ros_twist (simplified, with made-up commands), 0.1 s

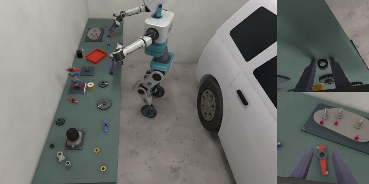R 678 -211 68, 52 38 -77, 59 -81 0, 51. L 347 400 20, 7 61 -79, -99 12 0, 38. Base. Camera -294 1504 1129, 21 -64 -74, -93 -35 4

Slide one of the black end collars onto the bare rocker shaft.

right_twist: {linear: {x: 0.000, y: 0.000, z: 0.000}, angular: {x: 0.00, y: 0.00, z: 0.00}}
right_gripper: {position: 0.051}
left_twist: {linear: {x: 0.000, y: 0.000, z: 0.000}, angular: {x: 0.00, y: 0.00, z: 0.00}}
left_gripper: {position: 0.000}
cmd_vel: {linear: {x: 0.000, y: 0.000}, angular: {z: 0.00}}
